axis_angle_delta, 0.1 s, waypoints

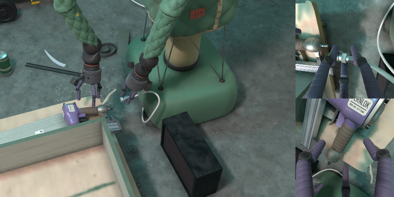R 165 -502 71, 34 -20 -92, -50 -87 0, 84. L 190 -346 52, -12 -34 -93, -42 87 -26, 31. Camera 1400 -765 1501, -61 26 -75, 36 93 3

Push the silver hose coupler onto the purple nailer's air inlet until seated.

right position: 0.1 -0.2 -0.5; rotation: 0.94 0.08 -0.33 0.1
left position: 0.0 -0.5 -0.2; rotation: -0.75 0.61 0.27 0.3; gripper: 0.0
